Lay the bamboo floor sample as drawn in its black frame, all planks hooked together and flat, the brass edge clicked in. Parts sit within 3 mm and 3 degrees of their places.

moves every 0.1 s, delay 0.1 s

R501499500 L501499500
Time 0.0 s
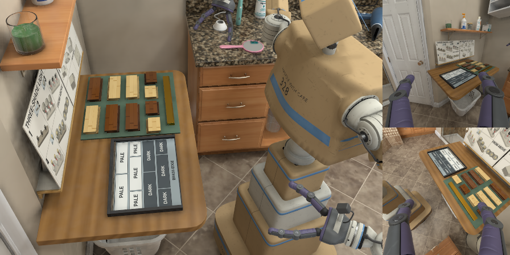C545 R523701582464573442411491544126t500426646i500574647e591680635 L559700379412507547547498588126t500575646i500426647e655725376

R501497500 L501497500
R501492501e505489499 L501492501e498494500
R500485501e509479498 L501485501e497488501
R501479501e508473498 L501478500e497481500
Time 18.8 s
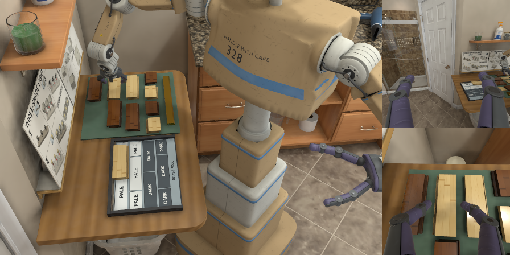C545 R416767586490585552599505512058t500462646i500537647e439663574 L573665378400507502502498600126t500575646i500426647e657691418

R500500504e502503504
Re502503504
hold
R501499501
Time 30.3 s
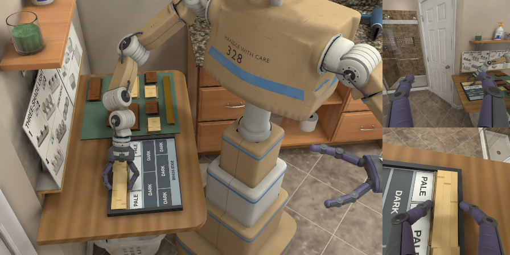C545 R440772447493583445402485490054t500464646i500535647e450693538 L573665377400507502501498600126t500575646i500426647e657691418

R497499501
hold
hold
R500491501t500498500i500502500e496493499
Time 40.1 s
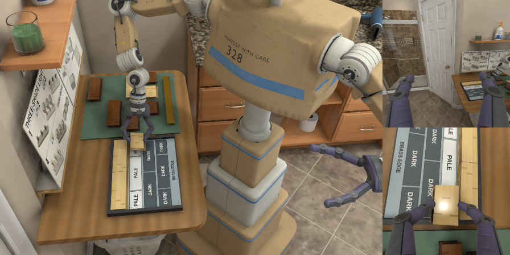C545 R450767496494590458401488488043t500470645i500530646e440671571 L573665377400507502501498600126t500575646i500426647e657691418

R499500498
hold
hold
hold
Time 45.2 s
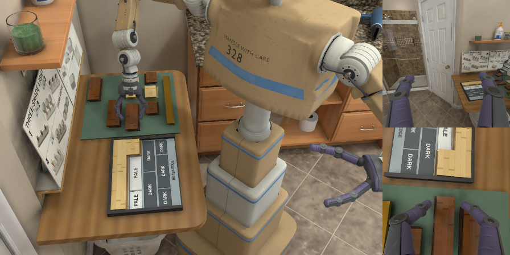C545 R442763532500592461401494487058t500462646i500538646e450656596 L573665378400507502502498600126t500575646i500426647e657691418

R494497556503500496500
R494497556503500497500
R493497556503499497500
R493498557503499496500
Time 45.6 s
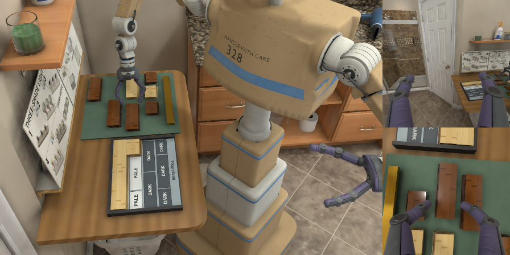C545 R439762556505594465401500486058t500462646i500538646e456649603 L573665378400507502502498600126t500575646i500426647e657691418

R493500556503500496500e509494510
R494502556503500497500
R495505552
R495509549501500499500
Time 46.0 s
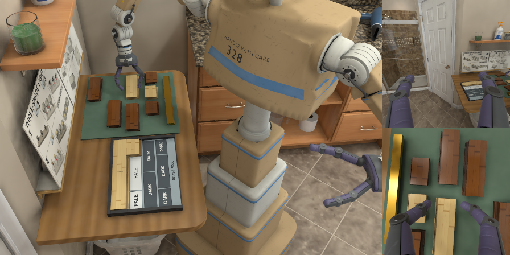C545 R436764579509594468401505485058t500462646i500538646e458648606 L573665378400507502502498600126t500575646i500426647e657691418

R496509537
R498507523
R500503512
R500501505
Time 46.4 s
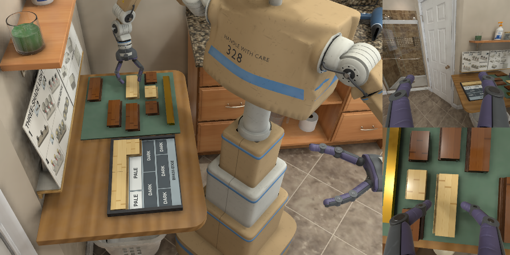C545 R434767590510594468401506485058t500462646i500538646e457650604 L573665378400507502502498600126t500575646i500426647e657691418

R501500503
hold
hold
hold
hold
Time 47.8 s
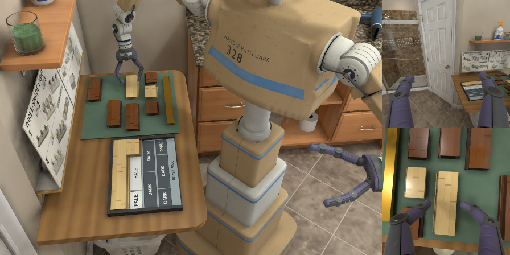C545 R434768590510594469401505486058t500462646i500538646e456651604 L573665378400507502501498600126t500575646i500426647e657691418

R501512501
R501513501
R501511500
R501508501
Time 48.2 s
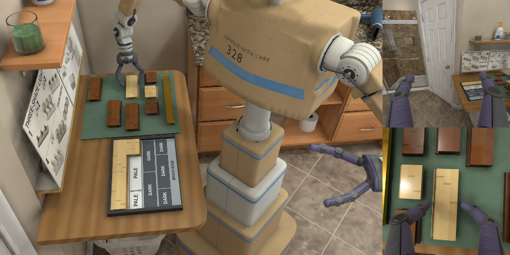C545 R434773590509595468401505487058t500462646i500538646e454655601 L573665378400507502501498600126t500575646i500426647e657691418

R501504501
hold
hold
hold
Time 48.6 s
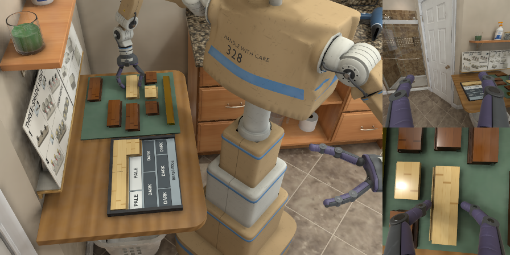C545 R434775591508595469401505487058t500462646i500538646e453657600 L573665378400507502501498600126t500575646i500426647e657691418

Rt500512500i500488500
hold
Rt500511500i500488500
R501499500t500504499i500492498
Rt500513495i500479493
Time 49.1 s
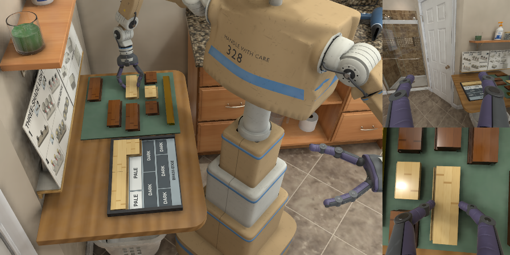C545 R434775591508595469401505487045t500469646i500531647e453656600 L573665378400507502501498600126t500575646i500426647e657691418

Rt500522492i500466487
Rt500523492i500467487
Rt500525492i500465487
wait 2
R501491501
R501482500
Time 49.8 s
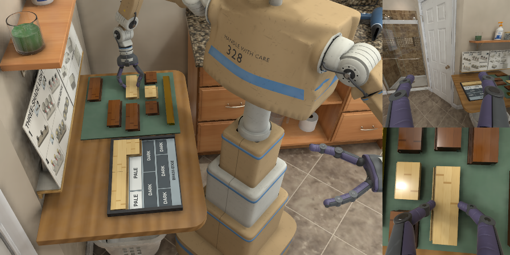C545 R434774590508595469401505487043t500470646i500530646e454656601 L573665378400507502501498600126t500575646i500426647e657691418

R502474494
R504472485
R505479471499500501500e508483506
R507488459499500502500
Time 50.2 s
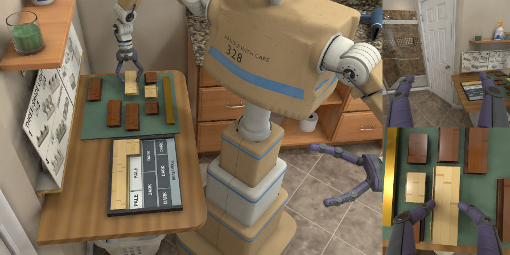C545 R435764584507595468401503488043t500470646i500530646e459647606 L573664378400507502501498600126t500575646i500426647e657691418

R508495451
R508497448499500502500
R509499448499500502500
R510499446499500502500
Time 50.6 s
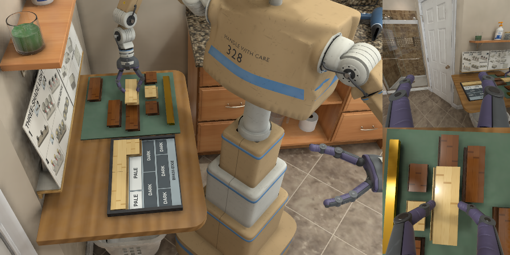C545 R438763563505595468401500488043t500470646i500530646e457648604 L573665378400507502501498600126t500575646i500426647e657691418

R509498447500500503500
R509498448500500503500
R509498447499500503500
R509498447
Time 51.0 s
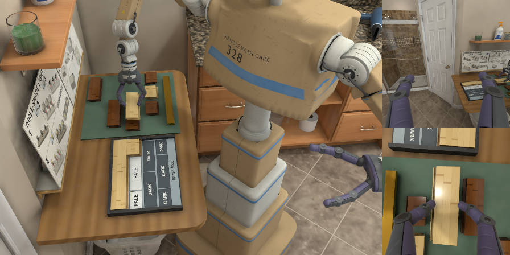C545 R442763540501595467401497488043t500470646i500530646e451654598 L573665378400507502501498600126t500575646i500426647e657691418

R509498446499500502500
R509498447500500503500
R509498447500500503500
R508498447500500503500
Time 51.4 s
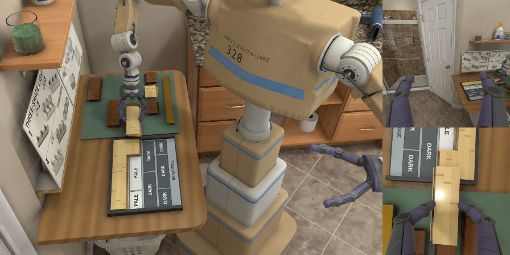C545 R445763517498594467401493488043t500470646i500530646e444663585 L573665378400507502501498600126t500575646i500426647e657691418

R508498448499500503500e485517455
R509499447500500503500t500513496i500480492
R508499448500500503500t500485507i500521510
R507498458i500521509
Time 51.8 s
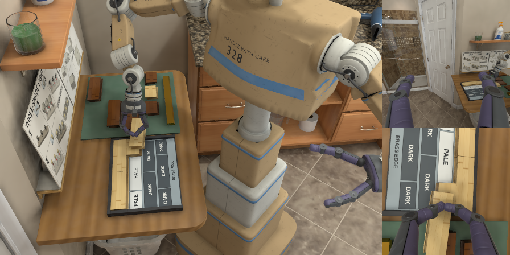C545 R448763495494594467401489488000t500489642i500504640e439670565 L573665377400507502501498600126t500575646i500426647e657691418

R504498479
R502499497500501501500
Rt500499500
R500499502
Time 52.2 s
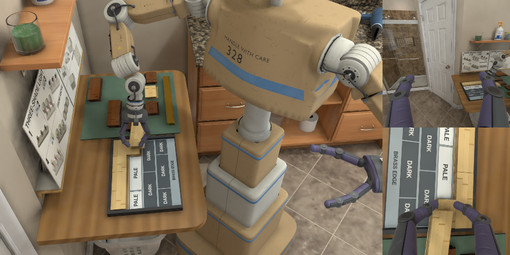C545 R450763489492594467401488489030t500476646i500523646e438672559 L573665378400507502501498600126t500575646i500426647e657691418

hold
hold
R500498509498501498500t500498500i500503500
R499498520496502495500t500486500i500514500
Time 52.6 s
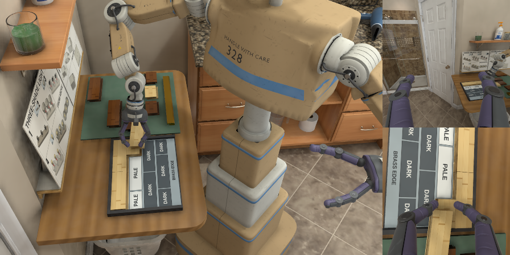C545 R449763490493594466401489489031t500476646i500524646e438672561 L573665377400507502501498600126t500575646i500426647e657691418

R499499533494504490500i500514500
R498499543492505487500
R497499545493504490500
R498501540495502494500
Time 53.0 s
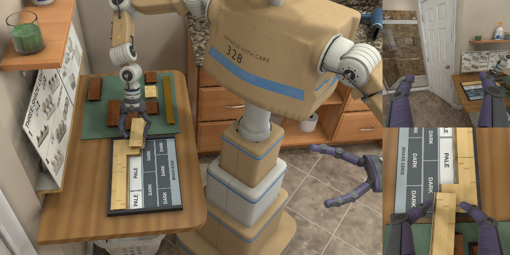C545 R449762505504591458400502496057t500462646i500537646e442666580 L573665378400507502502498600126t500575646i500426647e657691418

R499502528
R499502517
R500501508
R501500504
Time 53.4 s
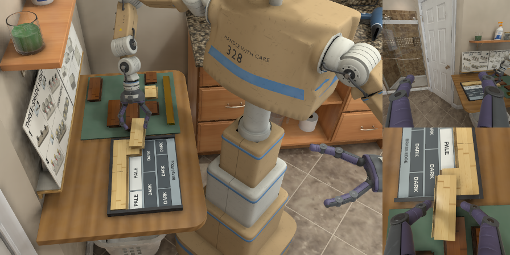C545 R448764514506590456400505496058t500462646i500537646e445664587 L573665378400507502502498600126t500575646i500426647e657691418

hold
R501499502
hold
hold
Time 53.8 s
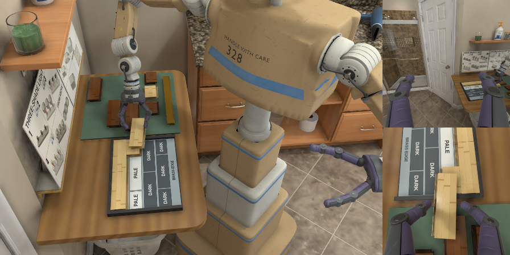C545 R448764514506590456400505496058t500462646i500537646e445664587 L573665378400507502501498600126t500575646i500426647e657691418

hold
hold
hold
R501499501
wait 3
R501504501
R502509501
R502512501
R501513501
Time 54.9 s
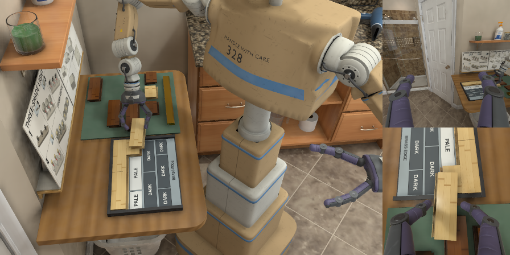C545 R449767514506590456400505496058t500462646i500537646e445666586 L573665378400507502501498600126t500575646i500426647e657691418

R501511501
R501508501
hold
hold
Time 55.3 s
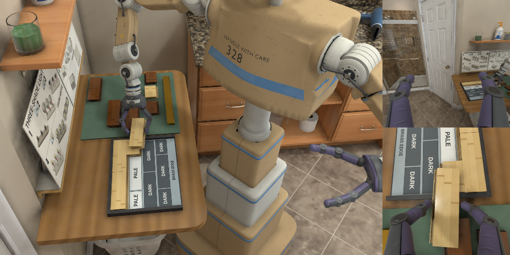C545 R449771514506590456400505496058t500462646i500537646e445668584 L573665378400507502501498600126t500575646i500426647e657691418

hold
Rt500512500i500488500
hold
Rt500511500i500488500
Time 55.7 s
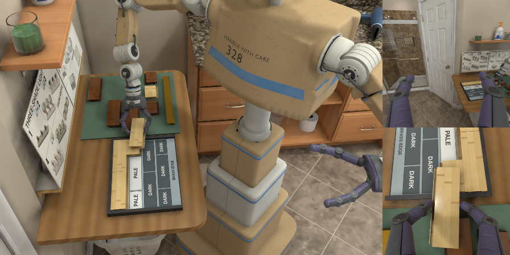C545 R449771514506590456400505496046t500469647i500532647e445668584 L573665378400507502501498600126t500575646i500426647e657691418

Rt500506498i500489498
Rt500515495i500475492
Rt500523491i500465486
hold
Rt500526491i500464486
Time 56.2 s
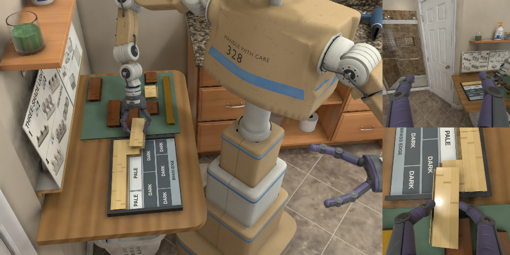C545 R449771514506590456400505496043t500470646i500531646e445668584 L573665378400507502501498600126t500575646i500426647e657691418

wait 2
R500491501
R500482500
R501475493
R502473483
R503482468500498503500
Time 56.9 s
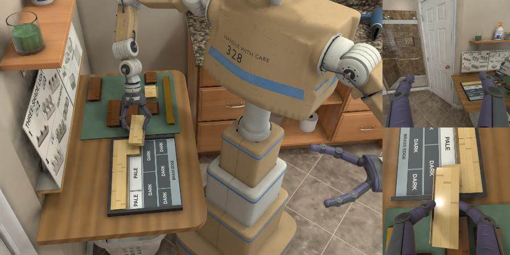C545 R449764512506590456400505496043t500470646i500530646e444664585 L573665378400507502501498600126t500575646i500426647e657691418

R505495455500497506500e487514464
R506501448501496507500
R506503446501497507500
R506504447500497506500
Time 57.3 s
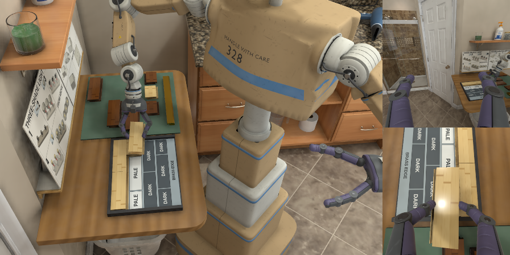C545 R451762493501590457400497492043t500470646i500530646e440671568 L573665377400507502501498600126t500575646i500426647e657691418

R506506448500497505500
R506507453
R505508461500500502500
R503506473
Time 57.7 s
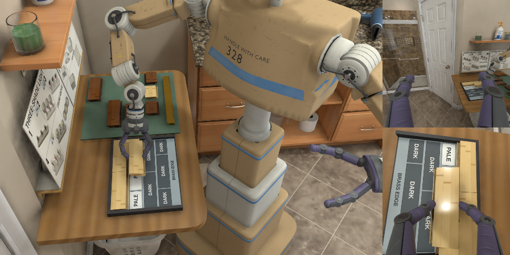C545 R453765471497590457401492488043t500470646i500530646e440678548 L573665377400507502501498600126t500575646i500426647e657692418

R501503486
R501501494
Re503506499
R500499500
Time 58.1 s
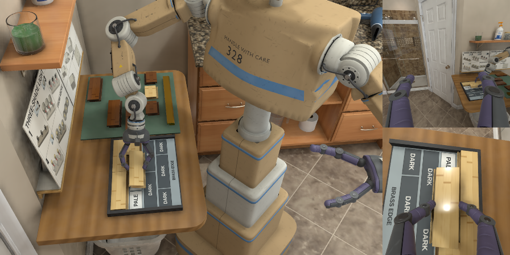C545 R454767465496590457401491489043t500470646i500530646e442680544 L573665377400507502501498600126t500575646i500426647e657692418

hold
hold
hold
hold
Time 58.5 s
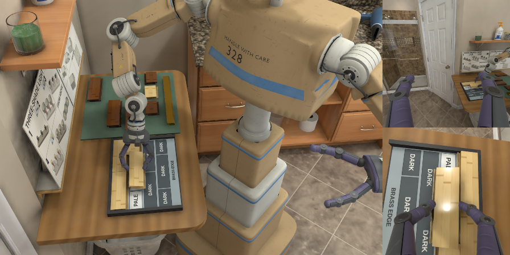C545 R454767465496590457401491489043t500470646i500530646e442681544 L573665377400507502501498600126t500575646i500426647e657692418

hold
R500499502
hold
R500498502
R500498502
hold
R500500502
R498503503
R496507504
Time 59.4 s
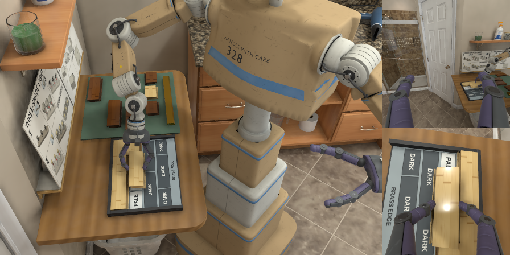C545 R453768465496590457401491489043t500470646i500530646e442681545 L573665377400507502501498600126t500575646i500426647e657692418

R495509505
R495508505500500501500
R496505505
R498503505
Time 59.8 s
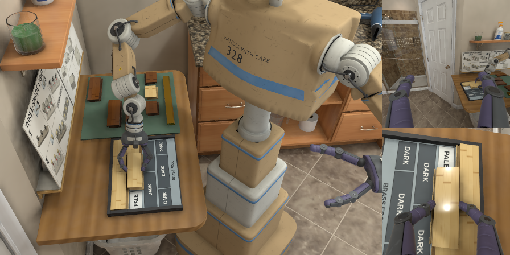C545 R451772467496590458401490489043t500470646i500530646e442683545 L573665377400507502501498600126t500575646i500426647e657692418

R500501505
R500501504
hold
hold
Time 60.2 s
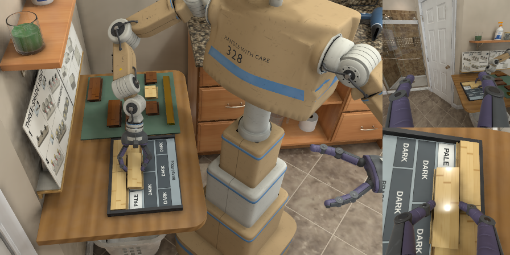C545 R451772468495590457401490489043t500470646i500530646e443683546 L573665377400507502501498600126t500575646i500426647e657691418

hold
Rt500513497i500480495
Rt500501500i500499500
Rt500498500i500502500
Rt500497500i500504500
Rt500497499i500505500
